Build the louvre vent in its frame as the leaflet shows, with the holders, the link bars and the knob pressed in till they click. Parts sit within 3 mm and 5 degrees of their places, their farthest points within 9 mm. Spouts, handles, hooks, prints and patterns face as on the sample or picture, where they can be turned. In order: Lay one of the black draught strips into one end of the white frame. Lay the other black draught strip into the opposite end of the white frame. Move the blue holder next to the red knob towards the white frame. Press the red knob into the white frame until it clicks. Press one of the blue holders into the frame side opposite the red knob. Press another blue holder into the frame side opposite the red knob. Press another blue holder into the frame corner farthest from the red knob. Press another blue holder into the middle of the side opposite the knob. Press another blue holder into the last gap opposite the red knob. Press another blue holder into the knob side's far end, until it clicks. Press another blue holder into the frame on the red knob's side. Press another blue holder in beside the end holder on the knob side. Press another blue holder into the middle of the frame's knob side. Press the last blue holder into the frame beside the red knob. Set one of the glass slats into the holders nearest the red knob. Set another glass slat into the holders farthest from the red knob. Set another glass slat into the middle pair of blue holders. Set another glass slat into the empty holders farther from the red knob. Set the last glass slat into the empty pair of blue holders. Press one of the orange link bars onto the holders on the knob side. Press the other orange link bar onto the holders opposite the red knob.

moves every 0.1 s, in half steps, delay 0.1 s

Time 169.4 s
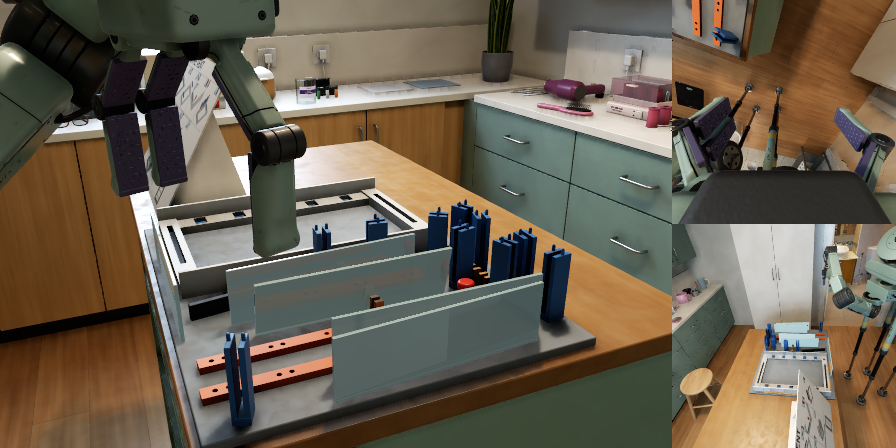C521 R481529327500600500565500424120e441511395

hold
B503502500
B511509500
B521517501
B531525501
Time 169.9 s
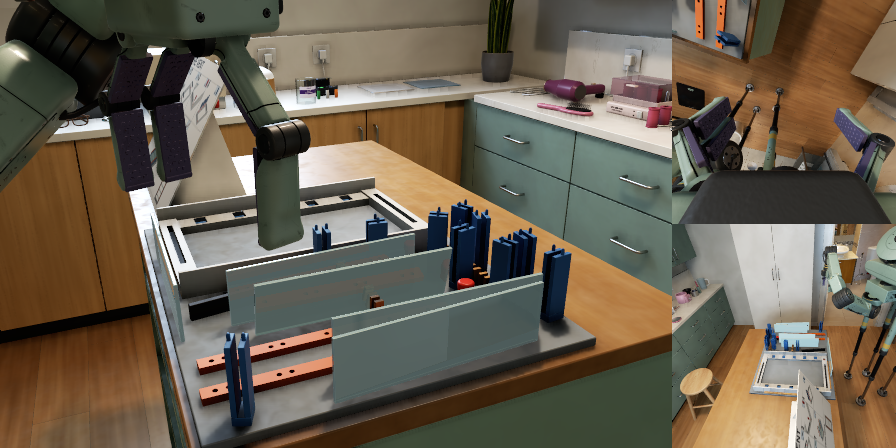C521 R482529332500600501565500424120e442511400

B539531501
B544535501
B545536501
B546537501
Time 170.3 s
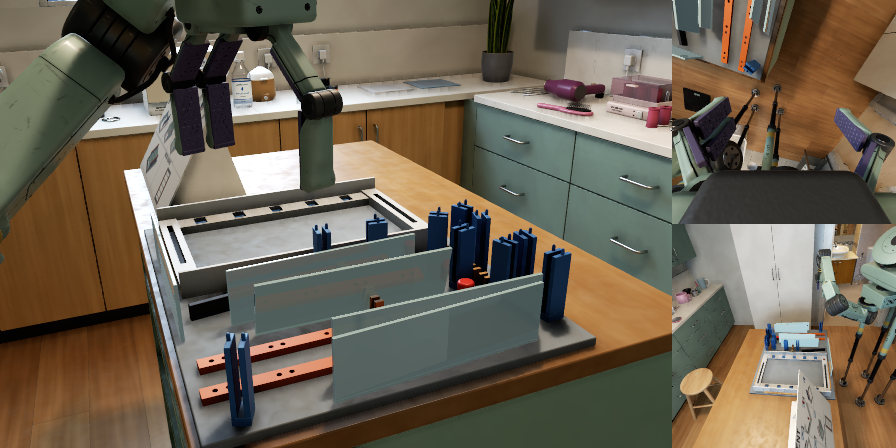C521 R487529356500600500565500424120e446511424

B542534501
B537530501
B530524500
B521516500
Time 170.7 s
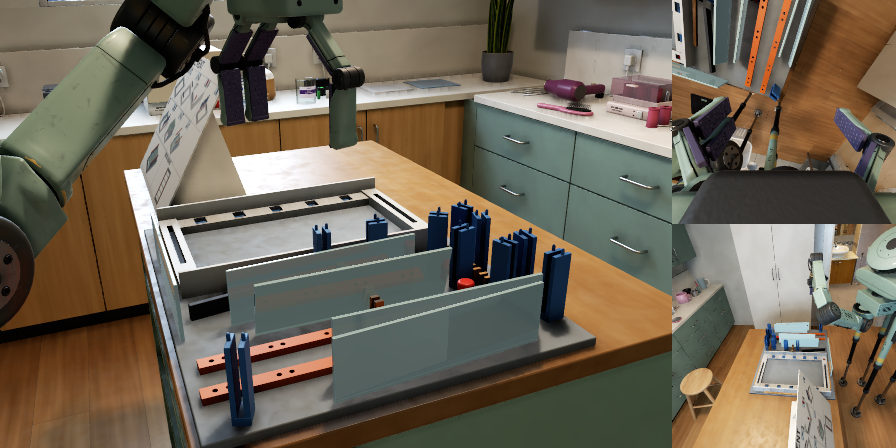C521 R491529378500600500565500424120e450511445

B510508500
hold
hold
hold
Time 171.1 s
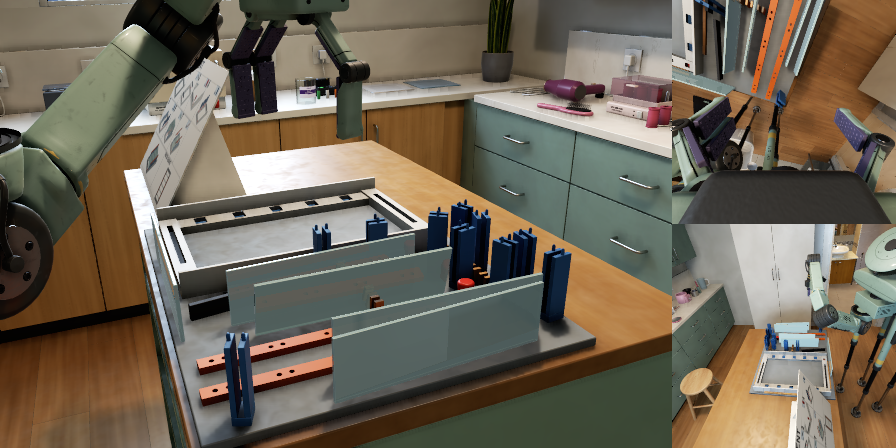C521 R491529380500600500565500424120e450511448

hold
hold
hold
R500502503500500500460
R493510515500502500460
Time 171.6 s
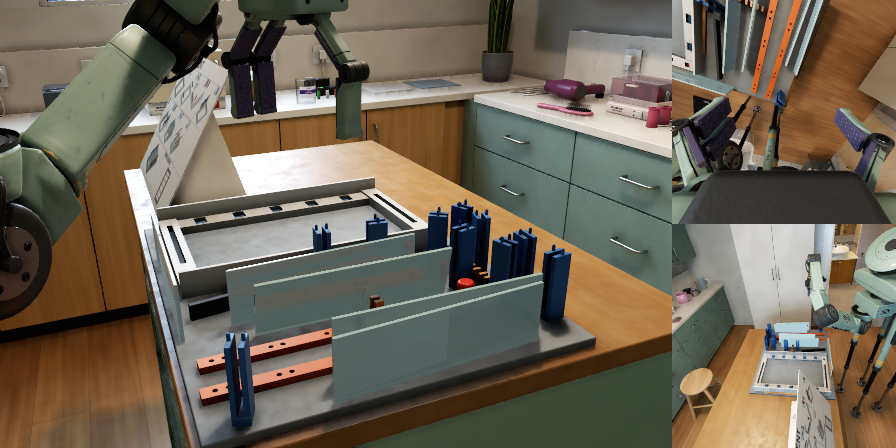C521 R491529381500600500565500424119e450511448

R486518529500504500460e477518523
R481526543500506500460e464524532
R477530548500506500460e456528535
R475534552500506500460e452532536
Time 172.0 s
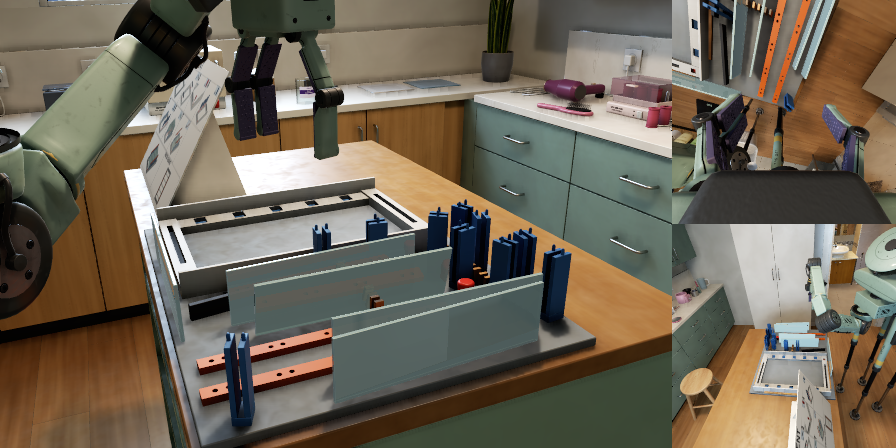C521 R487534389500600500562500422087e443517455

R476534553500506500460e440524533
R476534553500506500460e424508527
R475536552501506502460e412498520
R476536549501508502460e414496514
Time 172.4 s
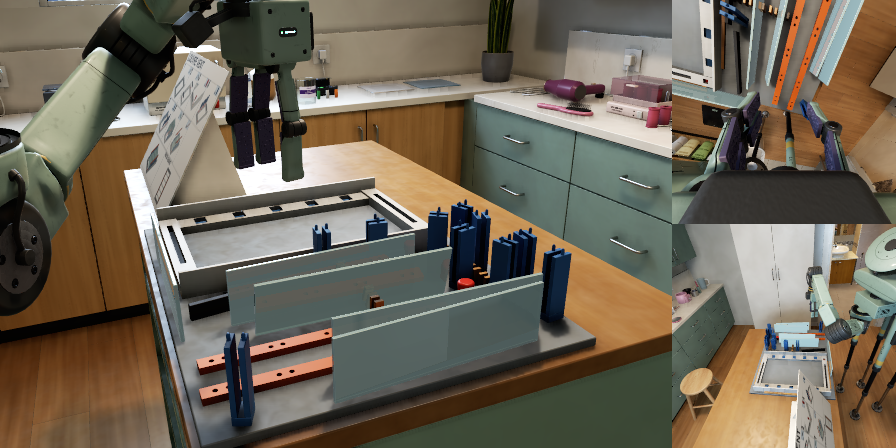C521 R482542401500600500558500419051e427520461

R478538549500508500467e423508512
R478540549500506500500e426510510
R477542548500504500500e434520510
R479544544500504500500e443524509
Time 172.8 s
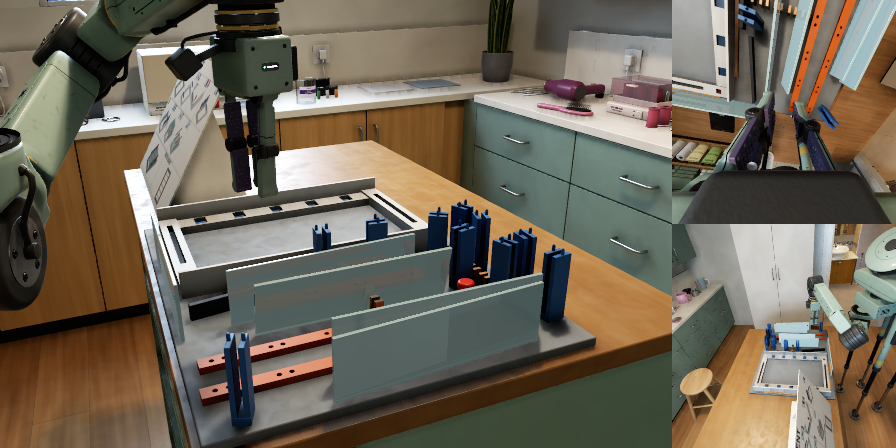C521 R477551411500600500555500416018e411522464

R479546544500506500500e438516502
R481546543500506500500e437510498
R482548540500506500500e439508494
R484552536e452518497
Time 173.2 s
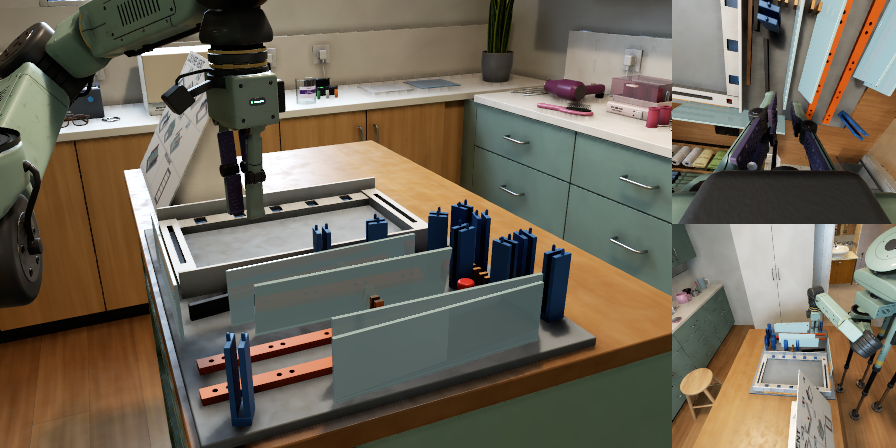C521 R473562420500600499551499414018e397526464

R484556533502504499500e462532502
R487558526
R492562520500502500500e474520498
R496562512e474496491
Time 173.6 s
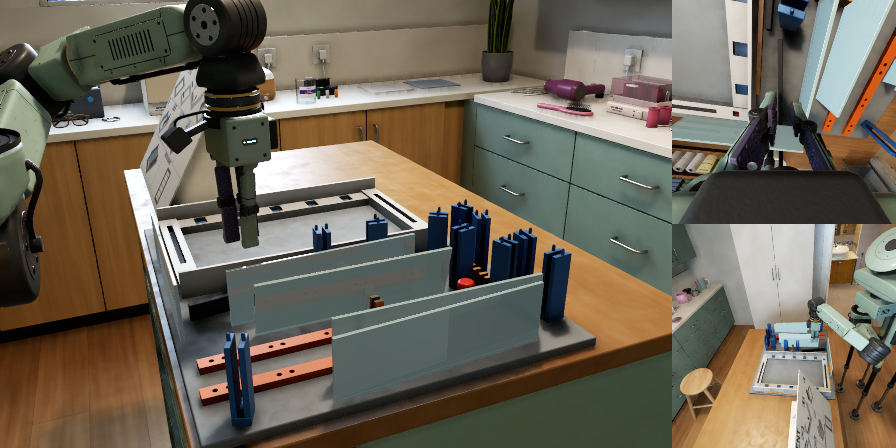C521 R470575427500600499549499413018e390532464

R496556505e484500494
R497546502
R500532500
R500516500
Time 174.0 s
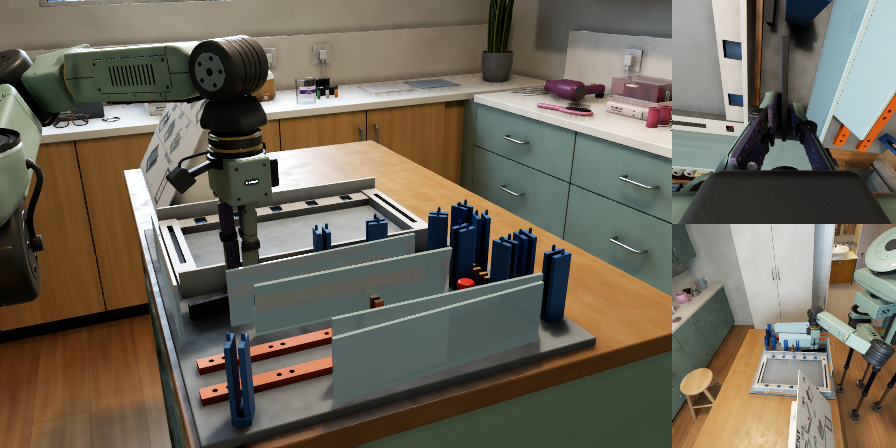C521 R470585427500600499549500413018e388534464

hold
hold
hold
R502510499501502502500
R500520497
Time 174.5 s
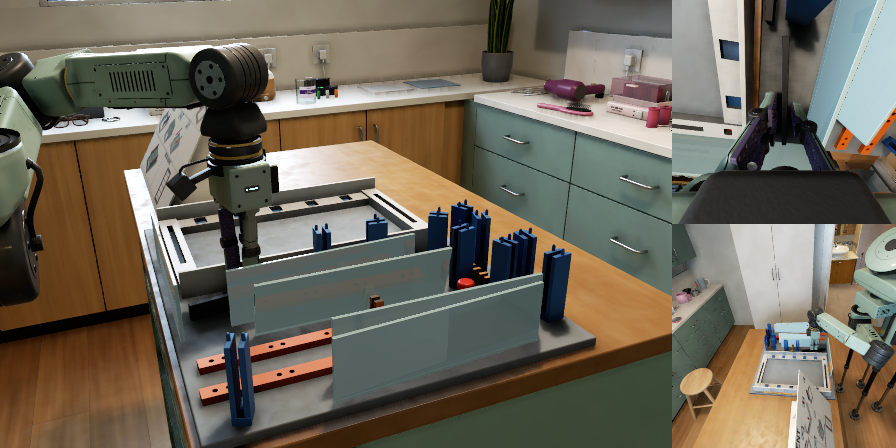C521 R470586427500600500549500413018e388534464

R500522500
R500518500
R500512500
R500504500502500499482
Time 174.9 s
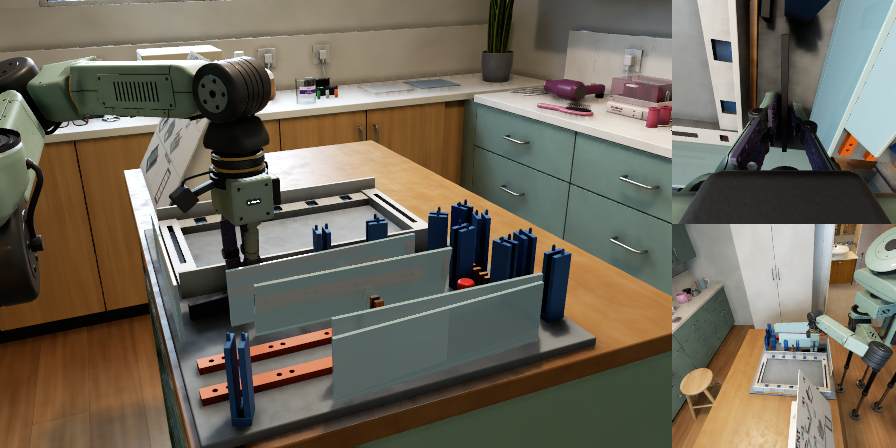C521 R470590427499600500548500412018e388536465

hold
R500500500
hold
hold
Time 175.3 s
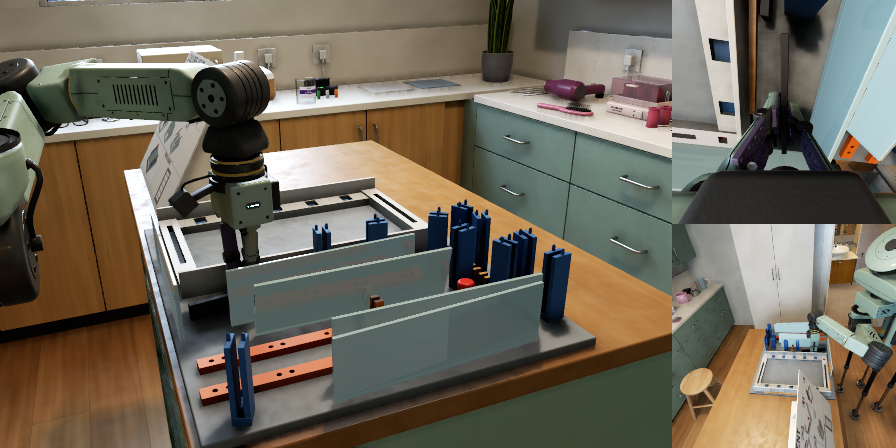C521 R470591427500600501548501412008e388536465

hold
hold
hold
R500498500
